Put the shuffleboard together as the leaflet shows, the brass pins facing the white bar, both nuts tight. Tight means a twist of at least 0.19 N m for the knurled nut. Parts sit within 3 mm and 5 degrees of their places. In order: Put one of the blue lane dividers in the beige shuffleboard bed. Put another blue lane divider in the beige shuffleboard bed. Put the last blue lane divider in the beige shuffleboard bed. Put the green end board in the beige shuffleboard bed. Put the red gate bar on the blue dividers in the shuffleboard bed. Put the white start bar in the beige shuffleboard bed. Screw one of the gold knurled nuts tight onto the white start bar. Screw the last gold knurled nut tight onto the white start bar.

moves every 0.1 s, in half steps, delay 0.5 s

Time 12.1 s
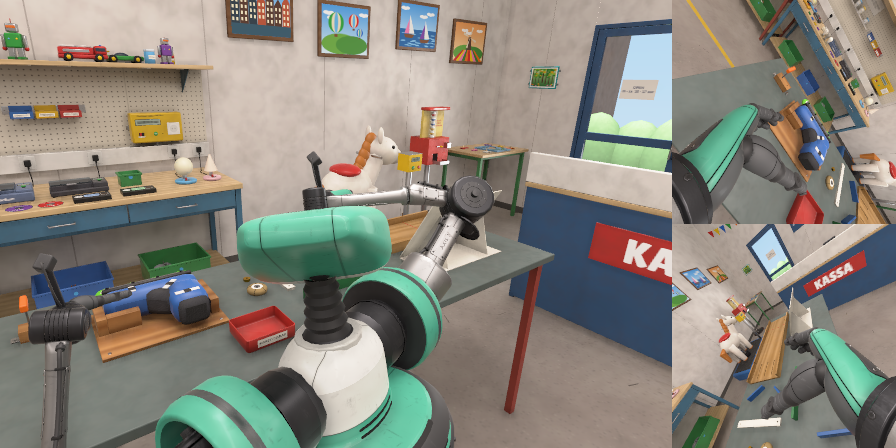C519 R497577516464534587592499539096t515488623i521606624m504606625r487607622l472604602e573563471 L384608436522525594591461489096t515512623i521394624m504394625r487393622l472396602e413658342

hold
R502494499 L502494499
R503482497e504476486 L502480499e506486506
R503468497e505450477 L504466499e515472508
R503456497501500502500e503436478 L503452497501500502500e519460506
R503448497e501436479 L501448497e515454508
R502446499e502438480 L500448500e511452509
R500456500e501442485 L500456500500500500500e512456504
R498458501e500446487 L498458501e513458502
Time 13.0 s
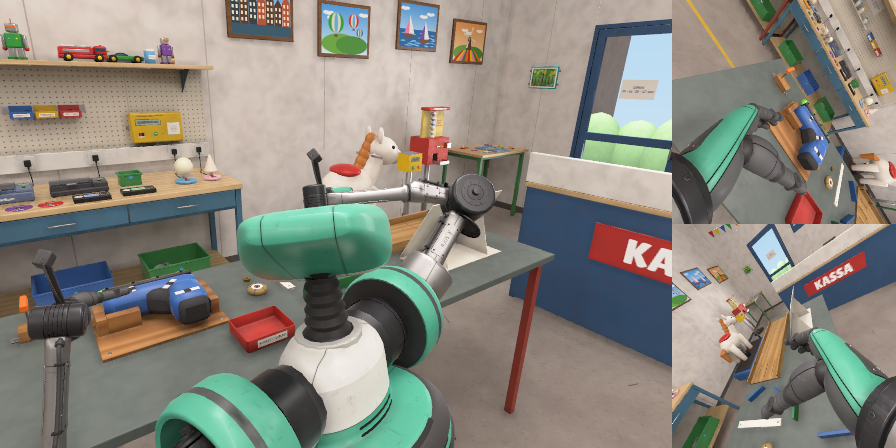C519 R497574516464534587592499539096t515488623i521606624m504606625r487607622l472604602e573561469 L384605436522525594591461488096t515512623i521394624m504394625r487393622l472396602e413657343

R498458501e499446490 L500460500e511458503
R500460500e499446490 L500462500e513458502
R500460500e499446490 L500462500e513458502
R500460500e497446490 L500460500e511458503
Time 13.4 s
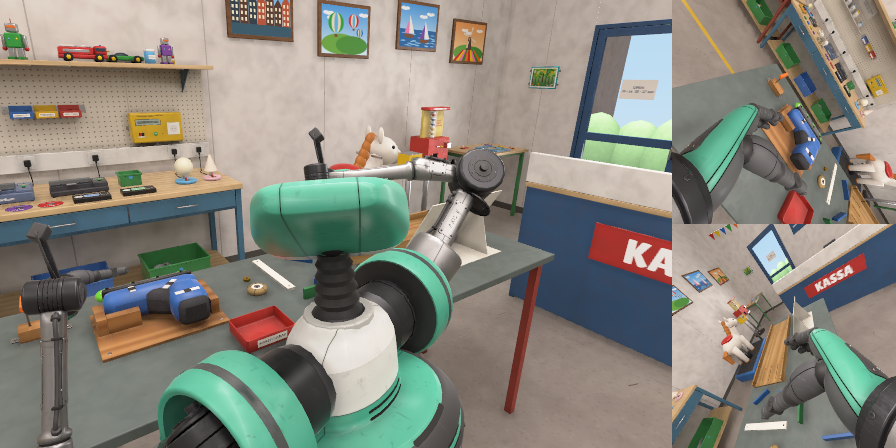C519 R498563515464534587592500539096t515488623i521606624m504606625r487607622l472604602e574547465 L385594435522525594592462488096t515512623i521394624m504394625r487393622l472396602e416646345

R498462501e498448492 L500462500e511460503
R498462501e497448490 L499462503e513460506
R498466501e495448491 L499466503e515462506
R498476501499500498500e494450496 L498478501499500498500e518470503
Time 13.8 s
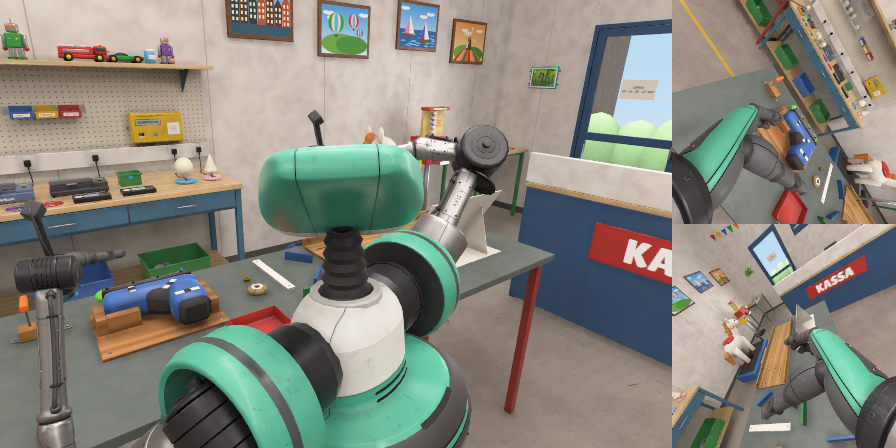C519 R497554515464534587592500539096t515488623i521606624m504606625r487607622l472604602e574535462 L385585435522525594592462488096t515512623i521394624m504394625r487393622l472396602e419637346

R498490501e494470496 Le514486504
hold
hold
hold
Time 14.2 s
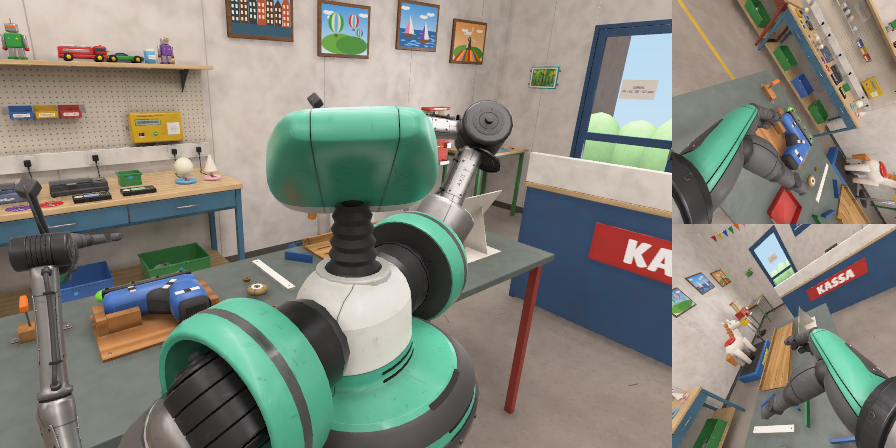C519 R497545515464534587592500539096t515488623i521606624m504606625r487607622l472604602e573524460 L385577436522525594592462488096t515512623i521394624m504394625r487393622l472396602e421628347

hold
hold
hold
R500498500i501500500m501500500r500484501l500495502
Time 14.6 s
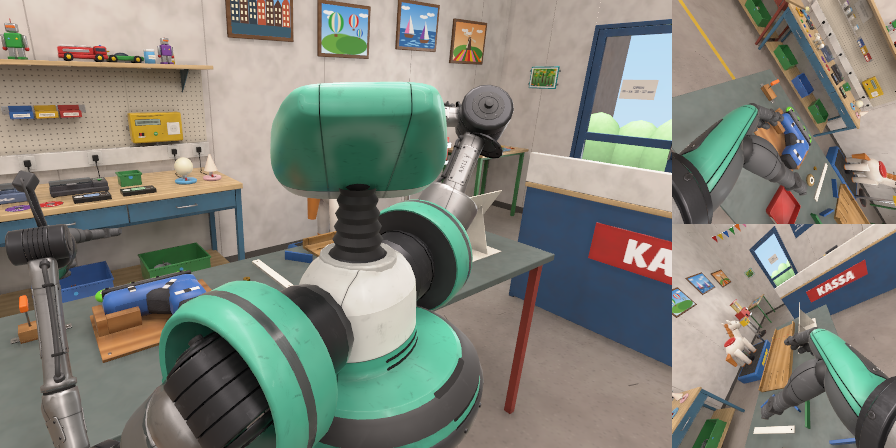C519 R497544515464535587592499539096t515488623i521606624m504606625r487607622l472604602e572517459 L384575436523525594591461488096t515512623i521394624m504394625r487393622l472396602e424625347

Ri502500500r500456492l502471507
Rm502500500r502437465l506442492
Ri502500500r503451448l507441464
Rr503477456l505465455 L500498500
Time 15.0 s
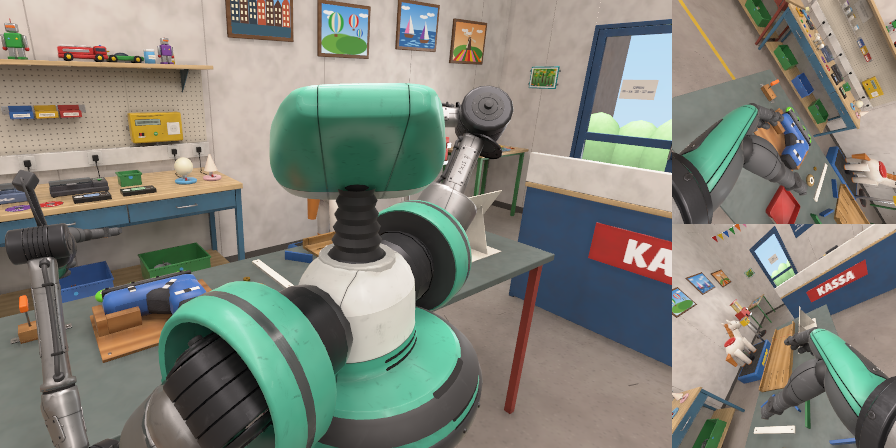C519 R497543516464535587592499539096t515488623i521606624m504606625r487607622l472604602e572517459 L384575436523525594591461488096t515512623i521394624m504394625r487393622l472396602e424625347

Rl501492466
Rr500500495l500500486
Rr500500496l500500494
R498502501
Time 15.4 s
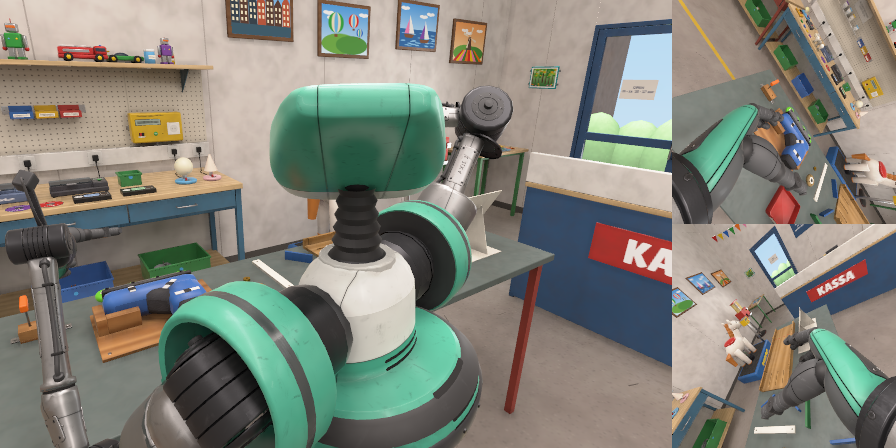C519 R496543516464535587592499539096t515488623i523605624m505606625r488551603l475560605e572517459 L384575436523525594591461488096t515512623i521394624m504394625r487393622l472396602e424625347

R497508503497498503500r500500498
R490520508492496507500r500500499
R484534509484494509500
R477548512479490513500e501516523
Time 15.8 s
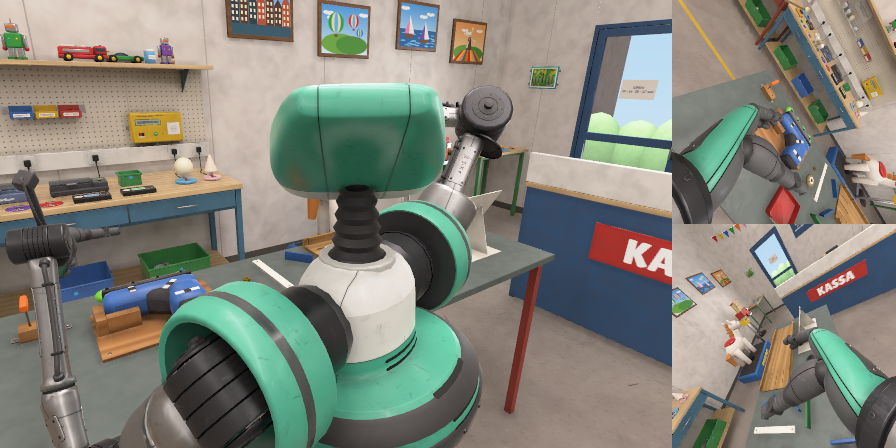C519 R497543516464535587592499539096t515488623i524605624m506606625r490540570l478539563e572517459 L384575436523525594591461488096t515512623i521394624m504394625r487393622l472396602e424624347

R471558514475490519500e501520529
R466570511470490523500e502528537
R460582507464488526500e503536541
R454594502457488531500e502542546
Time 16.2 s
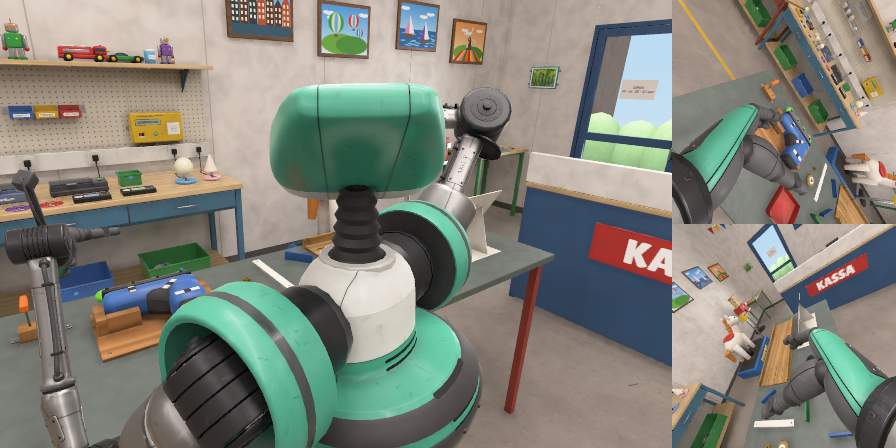C519 R495547517461537584591504540096t515488623i524605624m506606625r490540567l478539560e572518460 L384575436523525594591461488096t515512623i521394624m504394625r487393622l472396602e424624347

R450600495452490535500e504550549
R447606486447492538500e504560549
R444610476441496545500e505570549
R441608469436502548500e507578548
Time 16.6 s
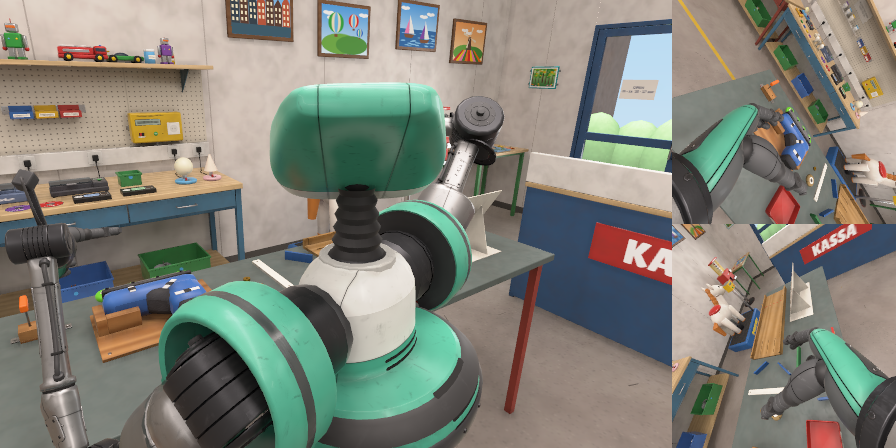C519 R489559518451545574587523544096t515488623i524605624m506606625r490540566l478539560e572522467 L384575436523525594591461488096t515512623i521394624m504394625r487393622l472396602e424624347

R439604461430508550500e506586544
R439600455425514554500e511598539
R442592452421520555500e514608531
R445582453417528556500e513608521
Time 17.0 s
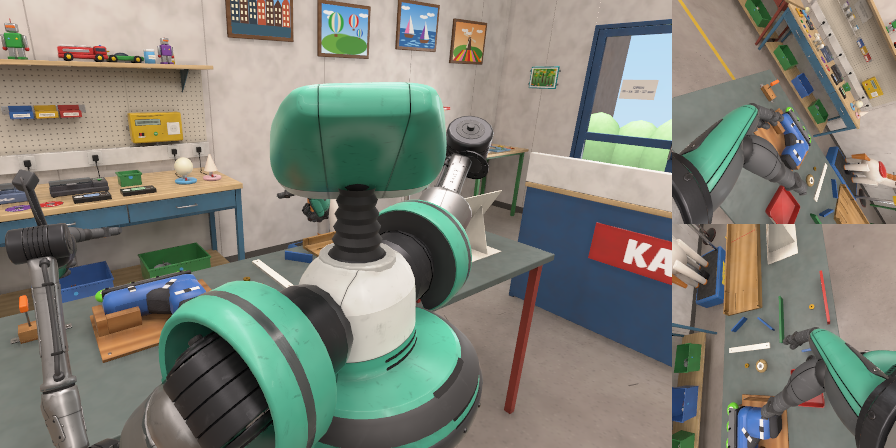C519 R476584516431553550571563532096t515488623i524605624m506606625r490540566l478539560e572533477 L384575436523525594591461488096t515512623i521394624m504394625r487393622l472396602e424624347

R449576460413538556500e516616511
R457570470410546553500e519624500
R465566484407554551500e520624485
R474562498407560551500e522624470
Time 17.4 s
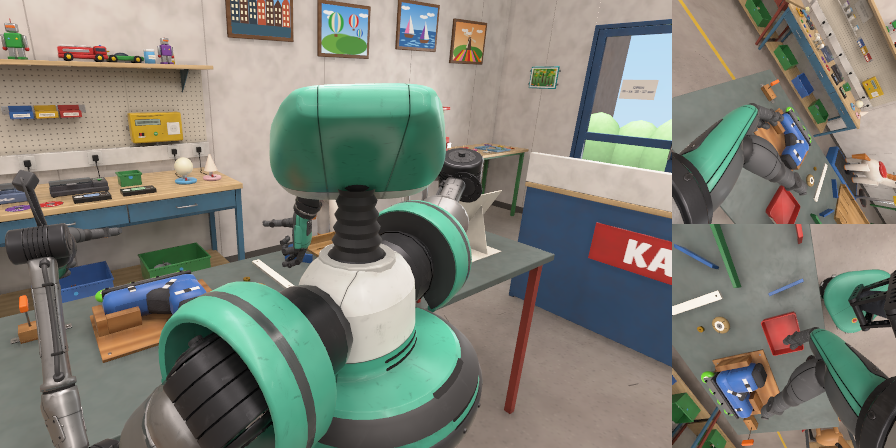C519 R462607506415544531541590485096t515488623i524605624m506606625r490540566l478539560e573551487 L384575436523525594591461488096t515512623i521394624m504394625r487393622l472396602e424625347

R474528511416560557500e520622458
R468458525434558570500e514614451
R473404545450562579500e502612447
R493390563455566580500e490610442
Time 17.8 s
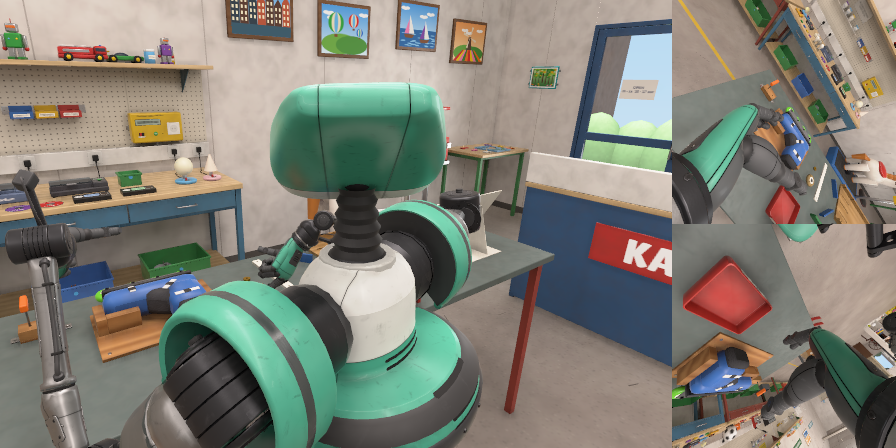C519 R452621499411530533499572431096t515488623i524605624m506606625r490540566l478539560e576574489 L384575436523525594591461488096t515512623i521394624m504394625r487393622l472396602e424624347

R520406575452570572500e479608435
R546442582447572562500e469604430
R562476574442572553500e459598425
R571512561436568542500e450590424
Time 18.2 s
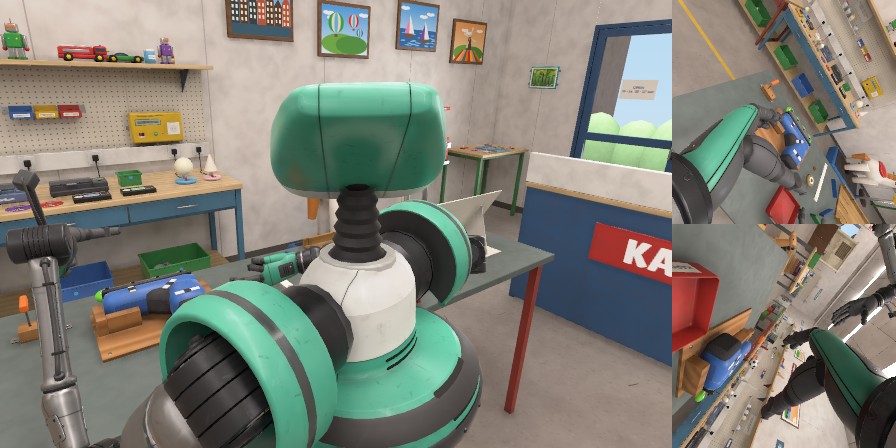C519 R446624502419519556444509417096t515488623i524605624m506606625r490540566l478539560e580599482 L384575436523525594591461488096t515512623i521394624m504394625r487393622l472396602e424624347

R568542541430562536500e445574430
R556560524421552541500e453550452
R542558512420542551500e469522483
R533548504428538555500e483504506
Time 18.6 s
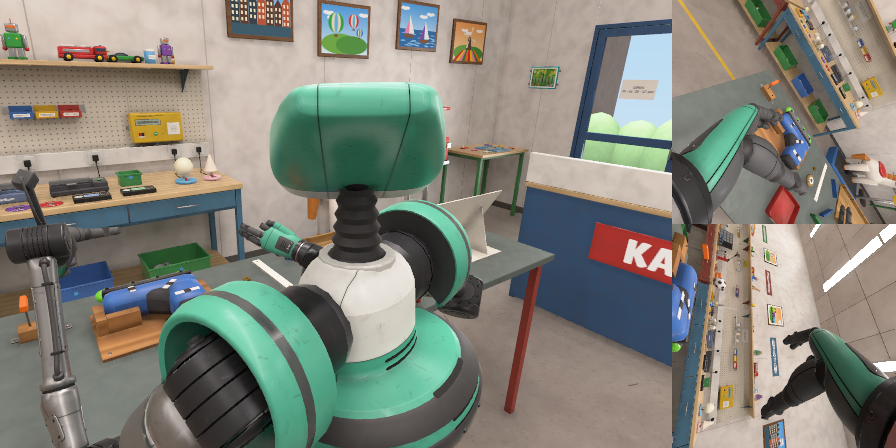C519 R453605521456514589423443471096t515488623i524605624m506606625r490540566l478539560e576620470 L384575436523525594591461488096t515512623i521394624m504394625r487393622l472396602e424624347

R530540501436538555500e490496516
R528534497443540552500e494494519
R530530494451542550500e494492519
R529528491455544544500e494492519
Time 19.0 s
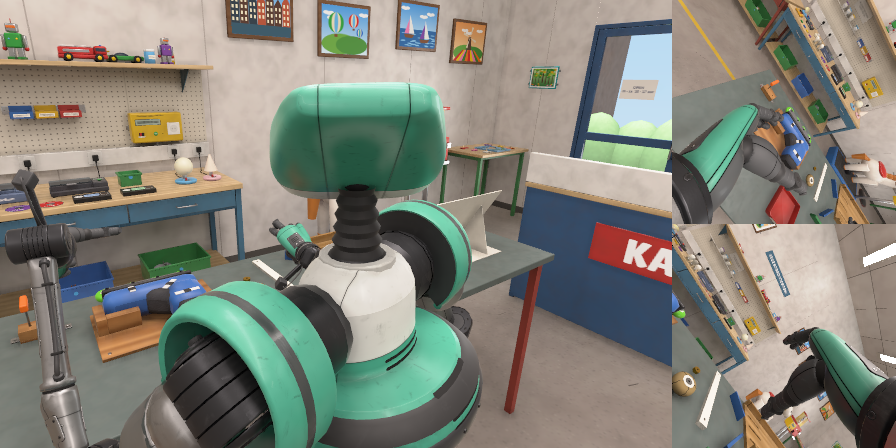C519 R467616529483555582446425539096t515488623i524605624m506606625r490540566l478539560e566635456 L384575436523525594591461488096t515512623i521394624m504394625r487393622l472396602e424624347

R530526488460544538500e494492519
R530522488465542535500e495494516
R528518489470542531500e494494515
R528516489475540525500e494494515
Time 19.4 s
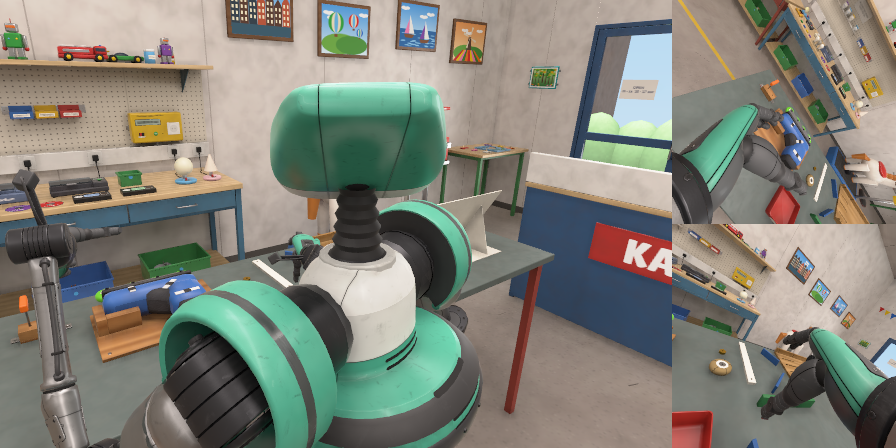C519 R474626528475579556493441580096t515488623i524605624m506606625r490540566l478539560e564635458 L384575436523525594591461488096t515512623i521394624m504394625r487393622l472396602e424624347

R525514487478536522500e496492514
R523512486481534519500e496494512
R522508489485530513500e495494510
R520506489489526510500e496496508
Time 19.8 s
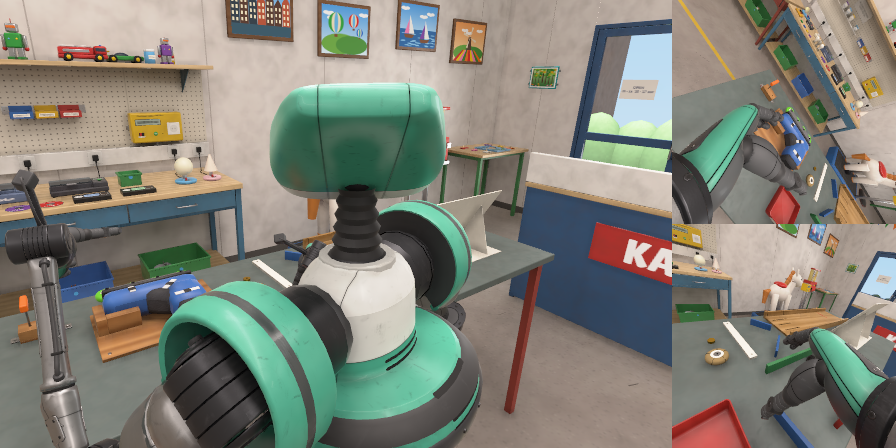C519 R480632525466584542534469589096t515488623i524605624m506606625r490540566l478539560e564633461 L384575436523525594591461488096t515512623i521394624m504394625r487393622l472396602e424624347

R518506490490522509500e498498507
R515504493492518507500e498498507
R509502495495512504500e497498505
R506500498497506503500e499498503
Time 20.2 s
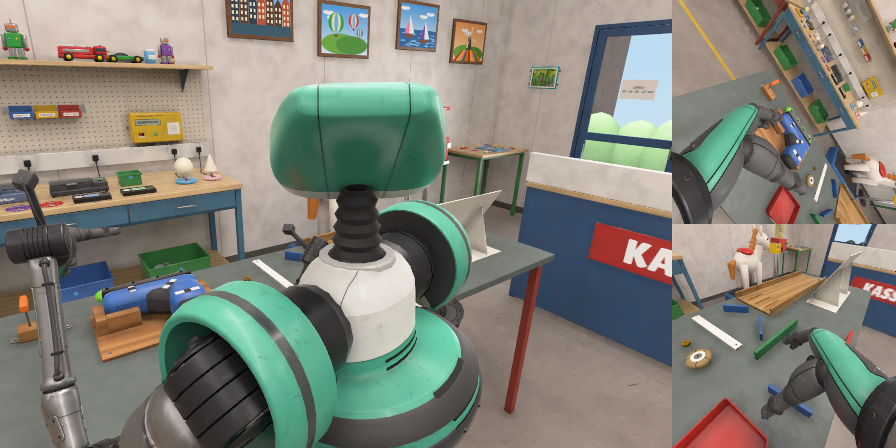C519 R485635522463584539561490579096t515488623i524605624m506606625r490540566l478539560e563632463 L384575436523525594591461488096t515512623i521394624m504394625r487393622l472396602e424624347

R502500499498502501500
hold
hold
R500512500t500501500i500497501m500499500 L499504490500500506500
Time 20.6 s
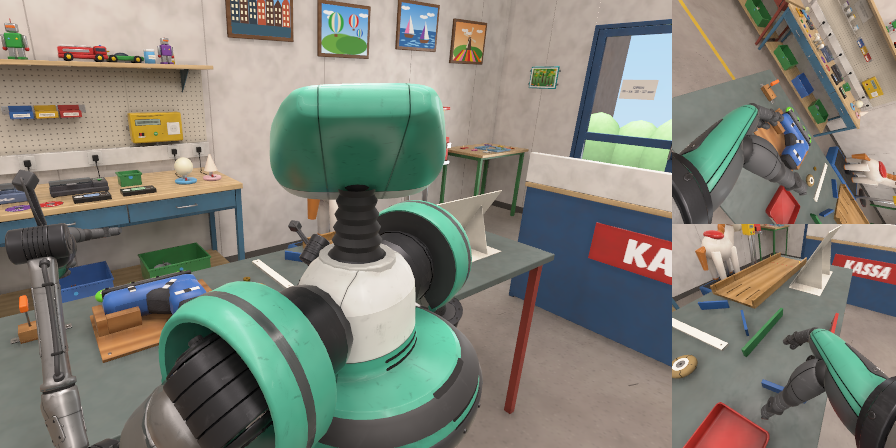C519 R489637520464585539573499568096t515488623i524605624m506606625r490540566l478539560e563632465 L384575436523525594591461488096t515512623i521394624m504394625r487393622l472396602e424624347

R502528499t500506501i500490501m500493500 L499510477498502513500
R501542497t500511501i500485501m500488500 L499516465496504520500
R499550498t500514501i500488500m500488500 L497518459495506525500
R499552498500502500500t500513500i500490500m500488500e511504484 L495522453495508529500
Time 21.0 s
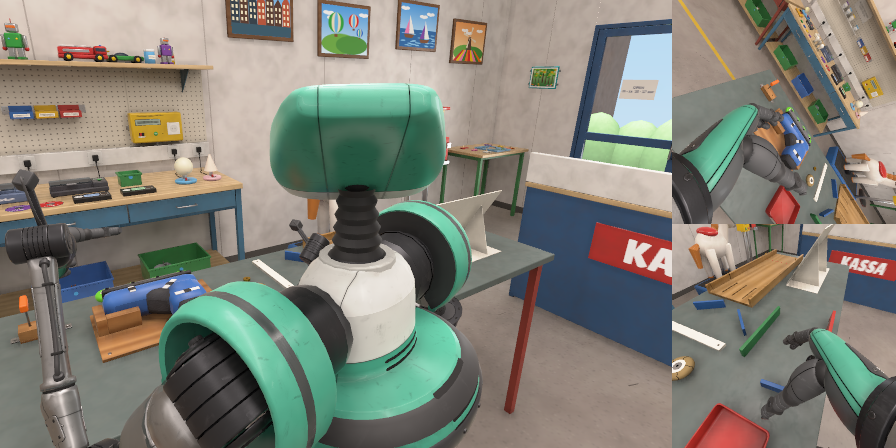C519 R489637520464585539574500567096t515488623i524605624m506606625r490540566l478539560e562631465 L384575436523525594591461488096t515512623i521394624m504394625r487393622l472396602e424624347

R500548500t500512500i500489500m500488500e511502488 L496524451494510533500
R500538500t500513500i500488500m500488500 L496524451495510535500
R501528497t500513500i500489500m500488500 L497524453495512535500
Rt500511500i500488500m500488500 L497520453495512535500
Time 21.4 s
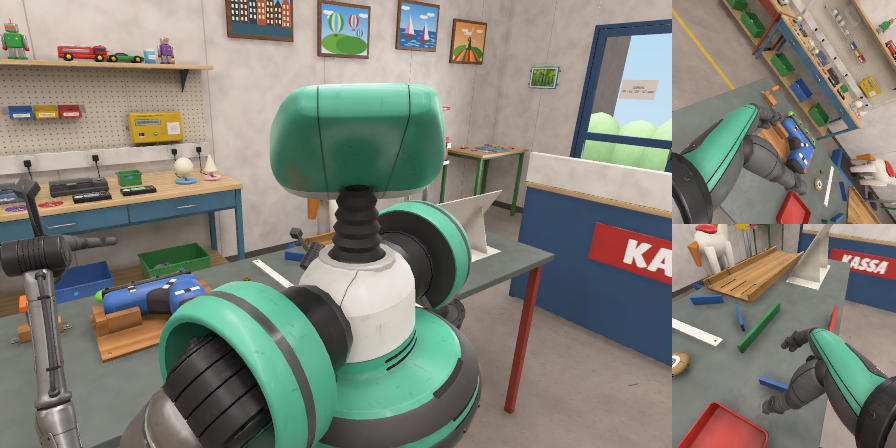C519 R489644520464585539574500567084t515496624i524593626m506597625r490540566l478539560e564632463 L384578430521529593595471487096t515512623i521394624m504394625r487393622l472396602e425627342

R500504500t500510500i500495500m500489500 L497520453494512533500
Rt500502500i500495500m500495500 L498522454492514534500
Rt500502500m500496500 L497522459492514534500
R500498500t500499500m500499500 L497520459494516533500
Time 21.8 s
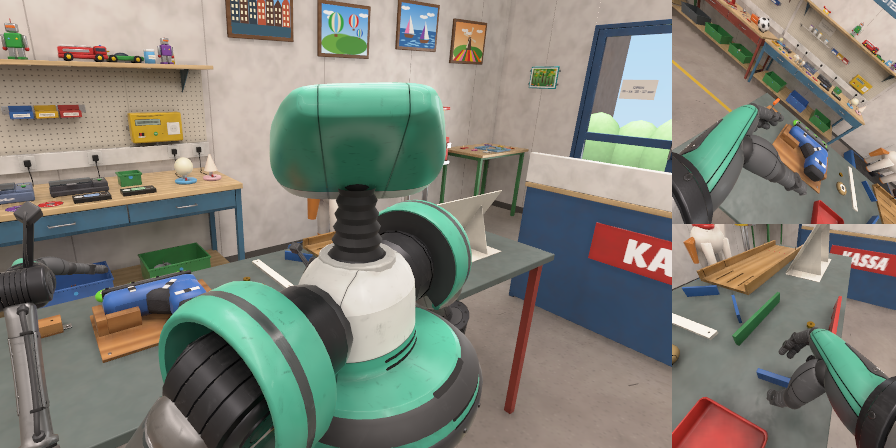C519 R489653520465585539575500567059t515509624i524581626m506585625r490540566l478539560e566633460 L383583421520537591598492482096t515512623i521394624m504394625r487393622l472396602e429630329

Rt500507499i499496499m500496499r500500499l501500499 L497520459494516533500
Rt500502500i500499500m500499500r499500500l501500500 L497520459492516532500
Rt500505499i500497499m500497499r500500499 L497520459492518532500
Rt500499500i500502500m500501500r500501500 L497520459492518532500
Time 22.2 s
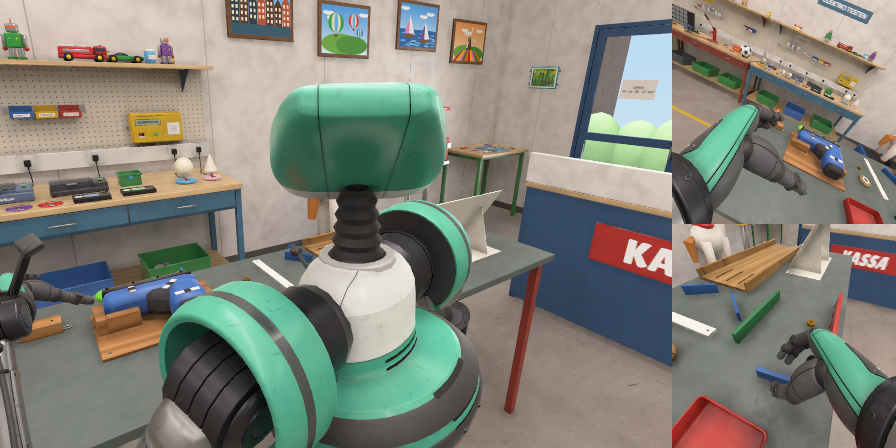C519 R489655519465585539574500567036t515521624i524571626m506572625r490540566l478539560e566633459 L382588409516548586594520471096t515512623i521394624m504394625r487393622l472396602e435632317

L497520459492518532500
L497520459491520530500
L497520459491520530500
L496520457491522530500
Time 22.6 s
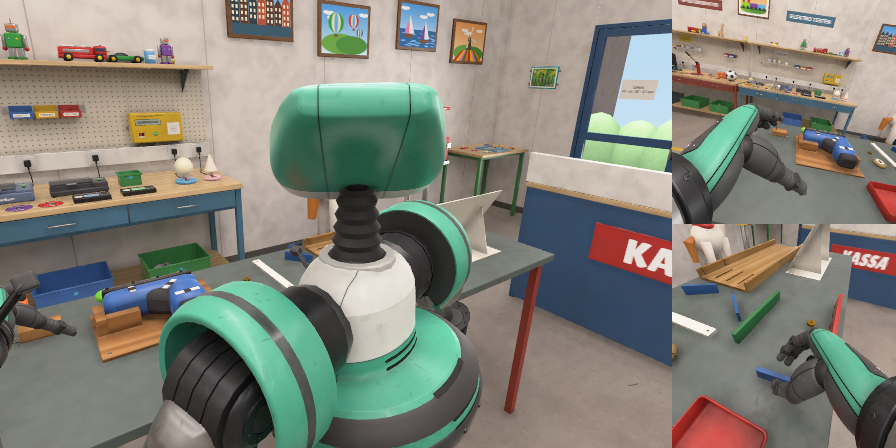C519 R489654519465585539574500567030t515524624i523568625m506569625r490540566l479539559e566633459 L382593400513557581582540459096t515512623i521394624m504394625r487393622l472396602e441632308

L496520457488522529500
L496522457488522529500
L498522456488522529500
L498522454490524528500
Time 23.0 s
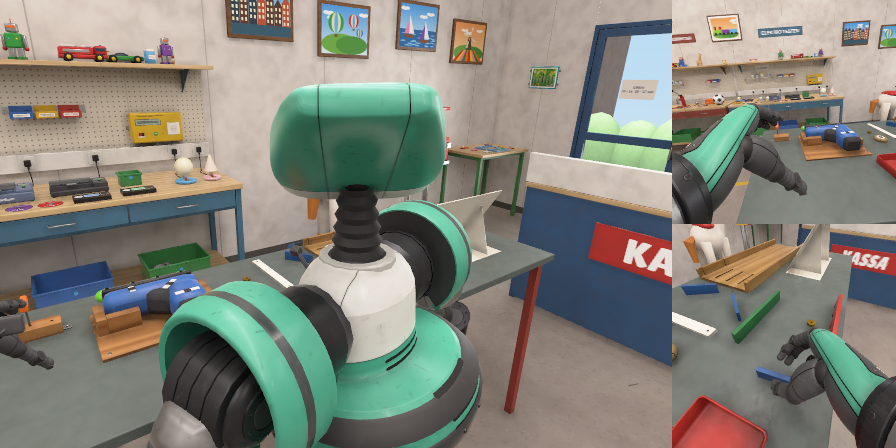C519 R489654519465585539574500567031t515524624i523570625m506570625r490541566l479539560e566633459 L381598391510564576564554445096t515512623i521394624m504394625r487393622l472396602e445632303

L497524453488524527500
L496524451487524525500
L496524449489524525500
L495524453490522520500
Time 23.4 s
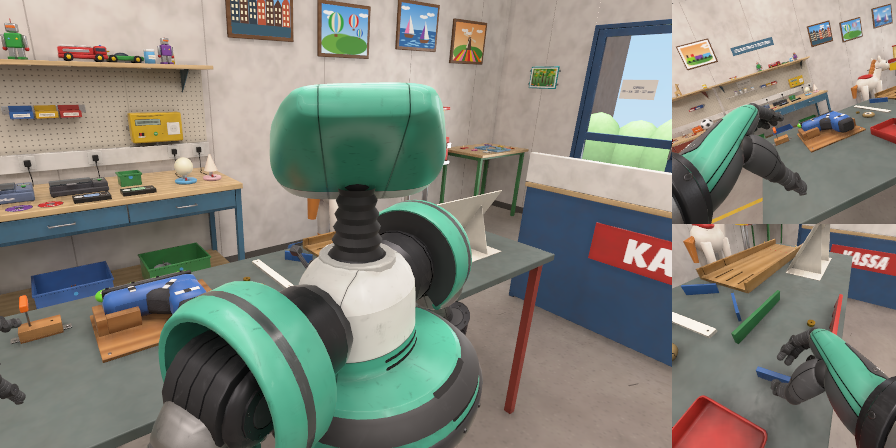C519 R489654519465585539574500567031t515524624i523570625m506570625r490541566l479539560e566633459 L380602382507571570543561434096t515512623i521394624m504394625r487393622l472396602e446631300

L495520459490516516500
L498516467493510511500
L498514473
L499508484498502501500
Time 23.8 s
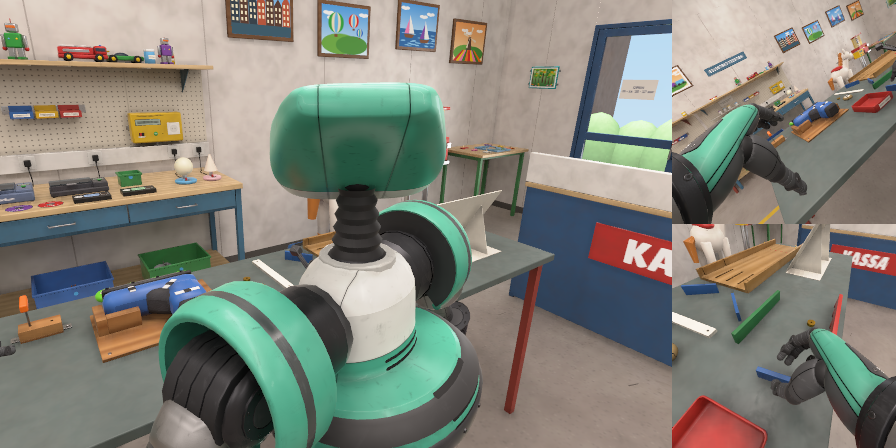C519 R489654519465585539574500567031t515524624i523570625m506570625r490541566l479539560e566633459 L380608372503578563518561423096t515512623i521394624m504394625r487393622l472396602e446630298

hold
hold
hold
R508514499
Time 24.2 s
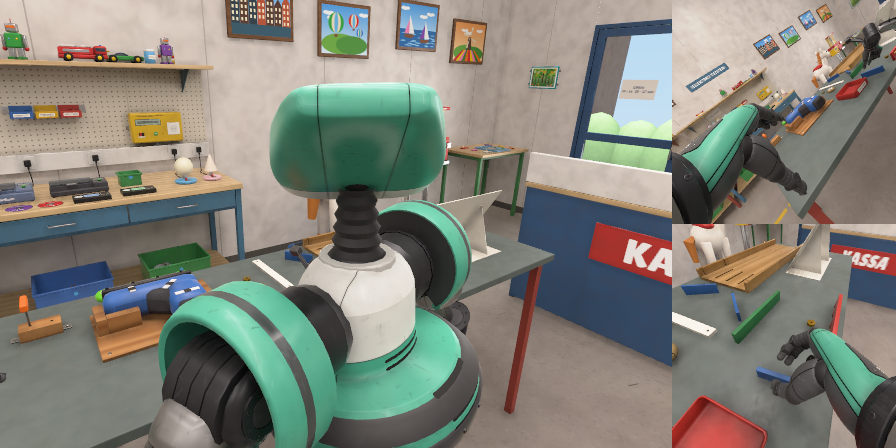C519 R489654519465585539574500567031t515524624i523570625m506570625r490541566l479539560e566633459 L379612362500582558500558418096t515512623i521394624m504394625r487393622l472396602e445628296

R516530497
R514544498
R508550499t500502500i500498500m500498500e513500487
R502542499t500504500i500496500m500496500e506500494
R500528500
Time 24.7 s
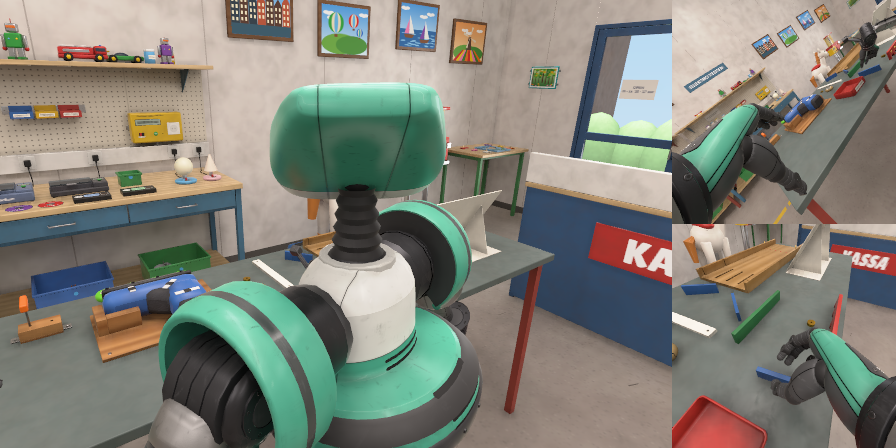C519 R489654519465585539575500567031t515524624i523570625m506570625r490541566l479539560e566633459 L378613360500582557499557418096t515512623i521394624m504394625r487393622l472396602e445628296

R500514500t500503500i500496500m500496500
Rt500503500i500496500m500496500
Ri500496500m500496500
Rt500503500i500496500m500496500
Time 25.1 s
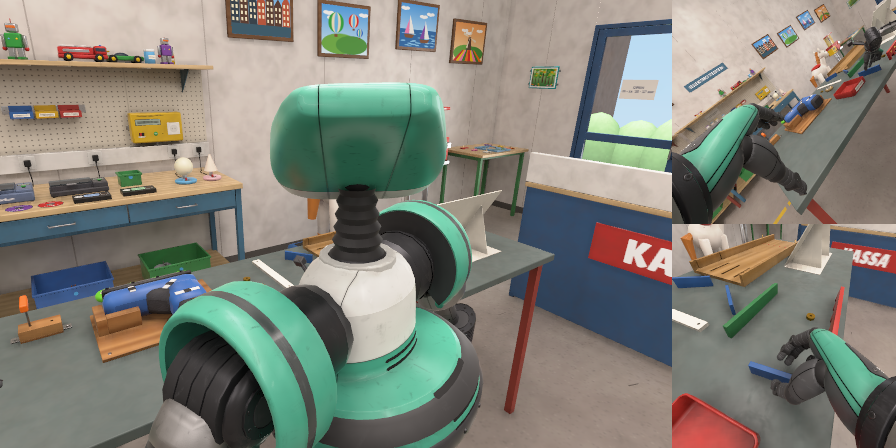C519 R492663519465585539574500567031t515524624i523570625m506570625r490541566l479539560e569634456 L379613360500582557499557418096t515512623i521394624m504394625r487393622l472396602e445628296

Rt500503500i500496500m500496500
Rt500503500i500496500m500496500
Rt500503500i500496500m500496500
Rt500503500i500496500m500496500
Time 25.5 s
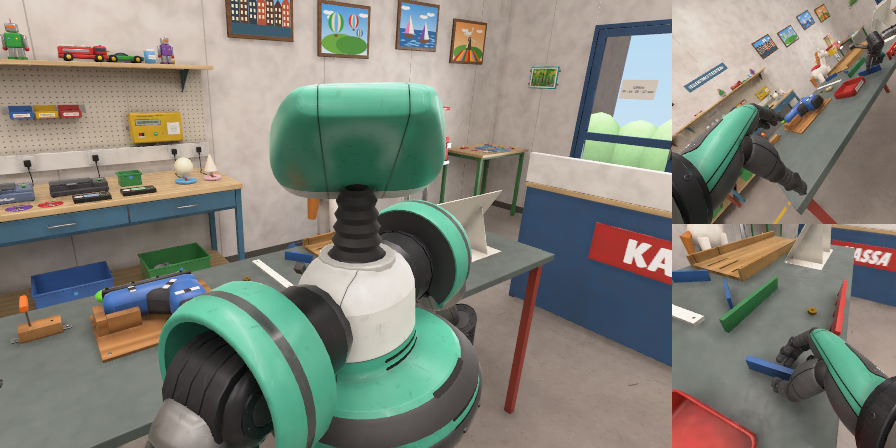C519 R492667519465585539574500567022t515528624i523565625m506564625r490541566l479539560e570634455 L378613360500582557499557418096t515512623i521394624m504394625r487393622l472396602e445628296

Rt499503500i500496500m500496500
Rt499503500i500495500m500496500
Rt500499500i500495500m501500500
Rt500504499i500499499m500499499
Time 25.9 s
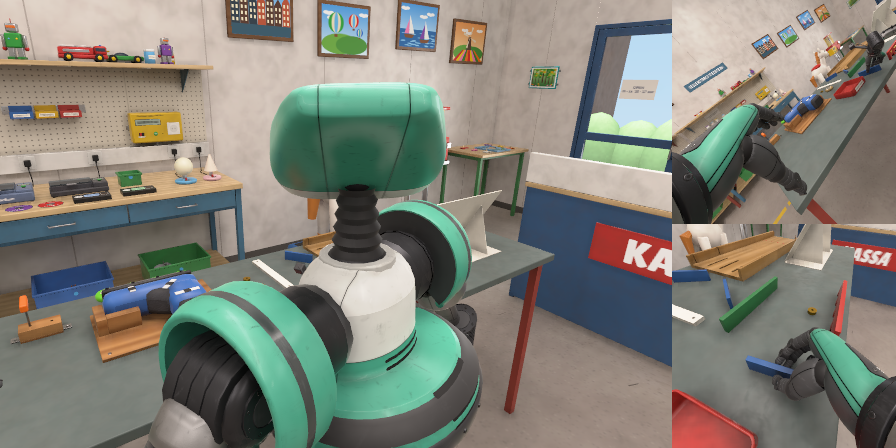C519 R492667519465585539574500567013t515531624i523560625m506560625r490541566l479539560e570634455 L378613360500582557499557418096t515512623i521394624m504394625r487393622l472396602e445628296

Rt501510497i499498498m500497498r500500497l500500498
Rt501515495i499497497m499495497
Rt501513496i499495498l501500497
Ri499494498m500494497r500500497l501501497
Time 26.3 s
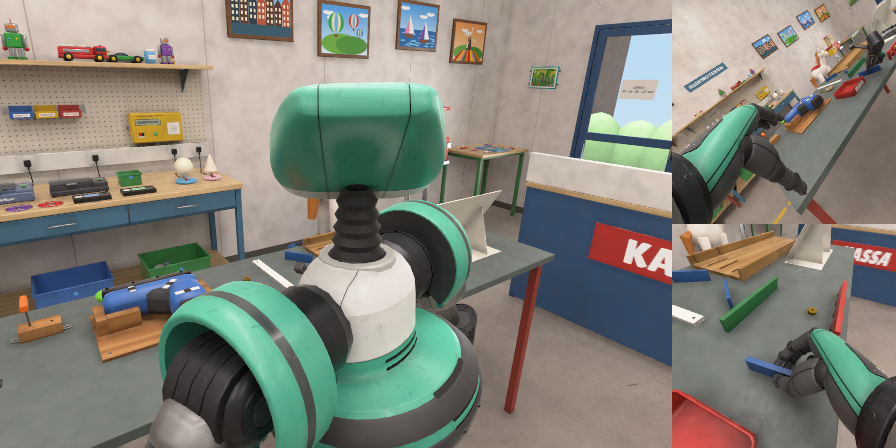C519 R492667519465585539574500567008t515533624i524556626m506556625r490541566l479539560e570634455 L379613360500582557499557418096t515512623i521394624m504394625r487393622l472396602e445628296

hold
Rt501511497r500500497l500500498
Rr500500497l500500498
hold
